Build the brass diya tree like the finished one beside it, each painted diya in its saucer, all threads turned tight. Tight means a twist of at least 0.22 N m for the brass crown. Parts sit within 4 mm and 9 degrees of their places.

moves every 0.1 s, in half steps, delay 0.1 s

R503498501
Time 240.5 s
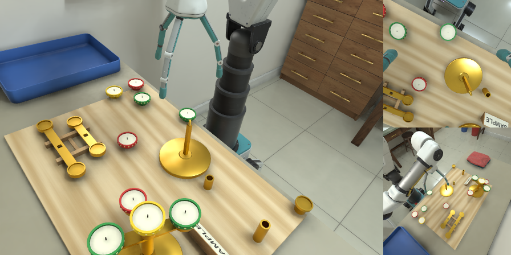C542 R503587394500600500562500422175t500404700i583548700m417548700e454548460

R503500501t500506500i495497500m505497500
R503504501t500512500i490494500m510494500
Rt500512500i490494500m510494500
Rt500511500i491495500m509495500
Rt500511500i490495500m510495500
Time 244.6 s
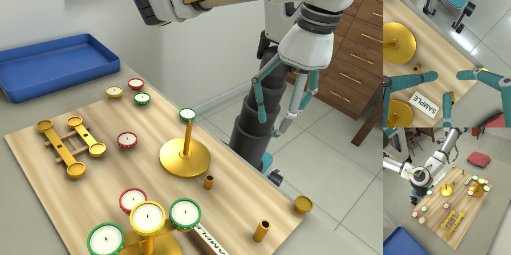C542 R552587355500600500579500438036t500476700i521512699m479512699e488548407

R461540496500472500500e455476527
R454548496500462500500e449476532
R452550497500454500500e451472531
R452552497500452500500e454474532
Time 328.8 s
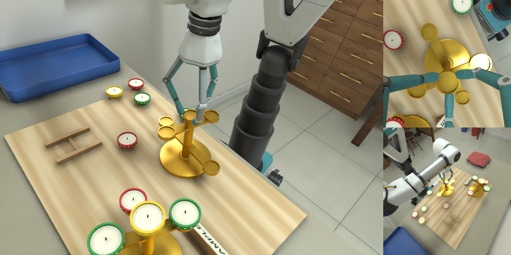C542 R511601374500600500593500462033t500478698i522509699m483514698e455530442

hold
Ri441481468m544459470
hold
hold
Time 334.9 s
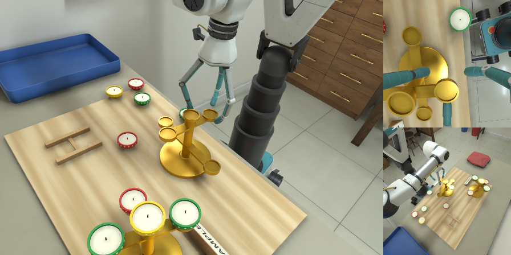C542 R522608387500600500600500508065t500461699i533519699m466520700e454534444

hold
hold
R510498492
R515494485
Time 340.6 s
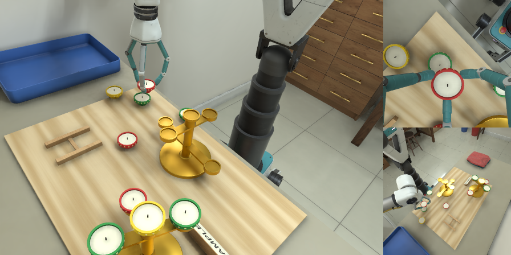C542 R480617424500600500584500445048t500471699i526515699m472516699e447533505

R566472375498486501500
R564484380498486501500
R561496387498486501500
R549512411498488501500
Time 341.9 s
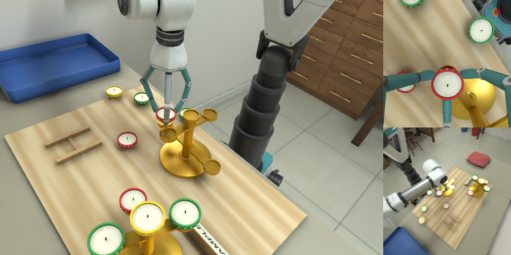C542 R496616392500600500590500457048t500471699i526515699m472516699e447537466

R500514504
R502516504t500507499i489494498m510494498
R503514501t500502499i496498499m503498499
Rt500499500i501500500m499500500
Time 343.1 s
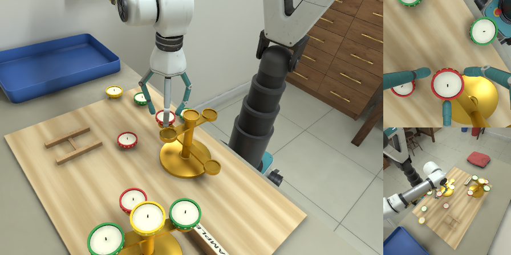C542 R495620392500600500590500457064t500462699i533519699m466519699e447538466

R501460502500498500500
R496440514500494500500
R487432530500490500500
R471448559500482500500
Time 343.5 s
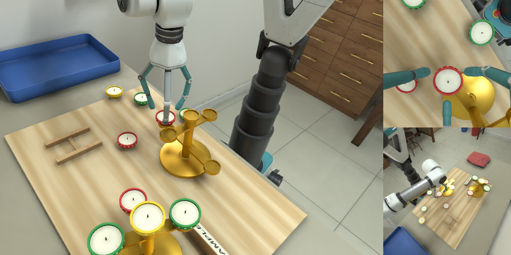C542 R495614393500600500591500458064t500462699i533519699m466519699e447537467

R458472585501476502500
R448502604501470502500
R445526612501468502500
R444544613500468500500e507498645
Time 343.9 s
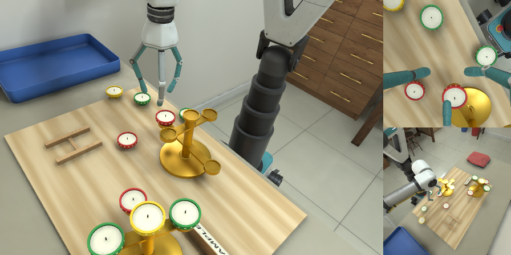C542 R488610406500600500595500470064t500462699i533519699m466519699e445534480

R444554611500468500500
R449562601500468500500
R457566592501468502500
R466562571501472502500
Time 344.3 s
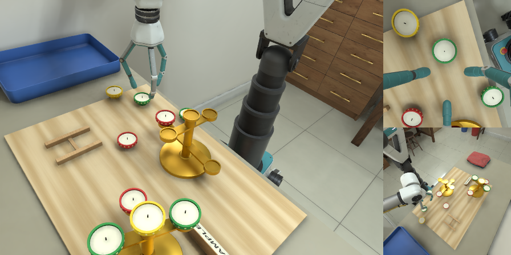C542 R479619422500600500599500487064t500462699i533519699m466519699e446534502

R477554549501478502500
R488536527
hold
hold
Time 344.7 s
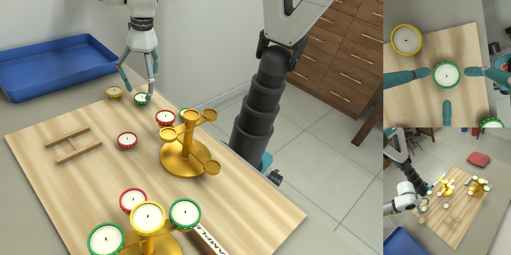C542 R475627430500600500600500498064t500462699i533519699m466519699e449535512

hold
hold
R502510499
R504522498
R504530498
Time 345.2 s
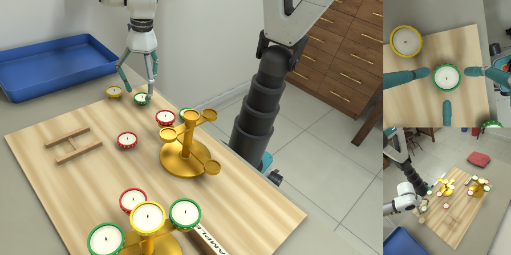C542 R475628431500600500600500499064t500462699i533519699m466519699e449535513

R502532499t500502500i498499500m502499500
R502526499t500507500i496498500m507496500
R502518499t500504500m509495500
Rt500504500i496498500m504498500
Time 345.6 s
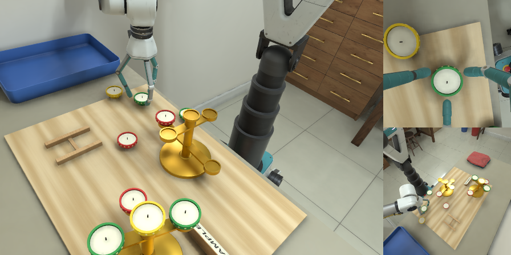C542 R475633430500600500600500499060t500464699i532518699m468518699e449537512

Rt500504500i496498500m503498500
Ri496497500
Rt500501500i498498500m503499500
Rt500504499i493495498m508495498
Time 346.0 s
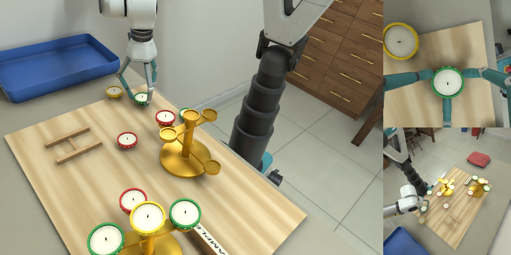C542 R475634430500600500600500499051t500468699i528517700m473515700e449537511

Rt500509498i488492497m513492497
Rt500510497i486491496m514492496
R503498501t500510498
R503494501500498500500
R504478498500496500500
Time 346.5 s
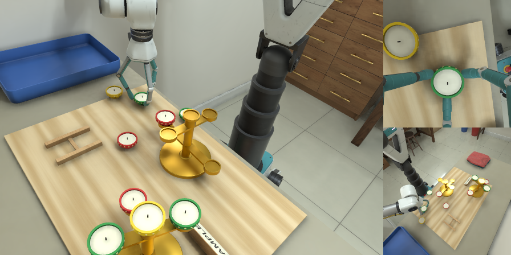C542 R475634430500600500600500499049t500469699i528516699m475514699e449537511

R506456490500492500500
R513428470500488500500
R523410446500484500500
R531404419500482500500e482478421
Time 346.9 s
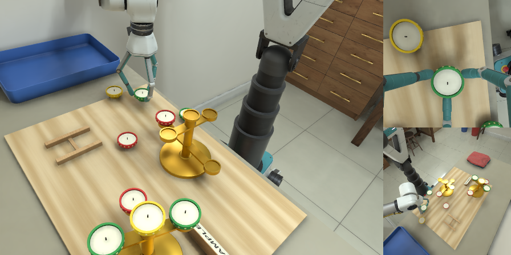C542 R476628428500600500600500503049t500469699i528516699m475514699e448536511

R537406402500482500500
R542412390500480500500
R546418385500480500500
R546426381500480500500
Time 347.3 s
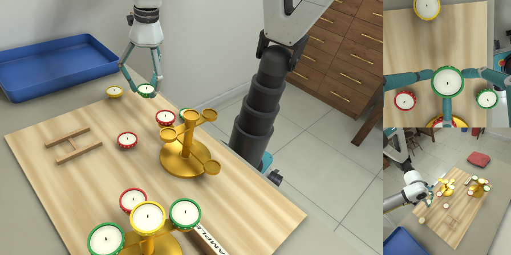C542 R481614413500600500599500513049t500469699i528516699m475514699e445533496

R547430378500480500500
R550436375500480500500
R550440372500480500500e518476367
R552448371500480500500
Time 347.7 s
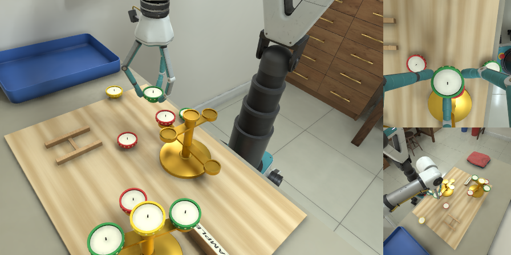C542 R488603394500600500597500524049t500469699i528516699m475514699e445531474

R551454369498480501500
R550466372498480501500
R545480379498480501500
R537504406498482501500
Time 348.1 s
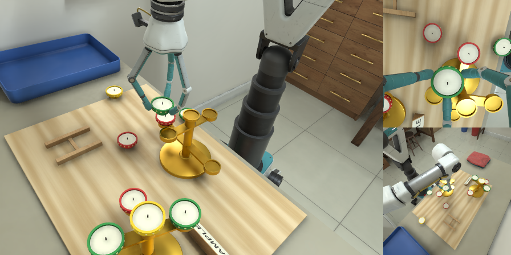C542 R495597374500600500594500534049t500469699i528516699m475514699e450527453

R527522437498486501500
R515524469
hold
R503504496
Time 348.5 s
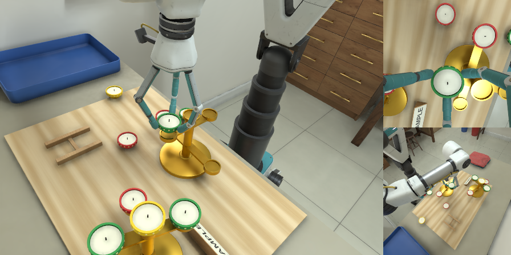C542 R499600363500600500591500541049t500469699i528516699m475514699e455528441

hold
hold
R504504500
R505510497
R505514497i488491497
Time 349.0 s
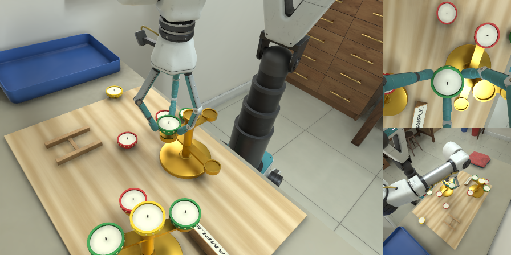C542 R499600363500600500591500541049t500469699i528516699m475514699e455529441

R504516498t500507499i491493498m509495498
R504512500t500502499i497498499m503498499
R503508501t500499500i500501500m499500500
R503504501t500499500i501501500m499501500
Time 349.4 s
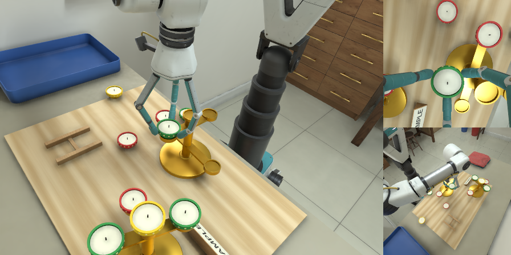C542 R499603363500600500591500541051t500468699i529516699m474515699e456530440

Rt500498500i501501500m498501500
Rt500498500i502501500m498501500
Rt500495500i505503500m494503500
Ri504502500m494504500
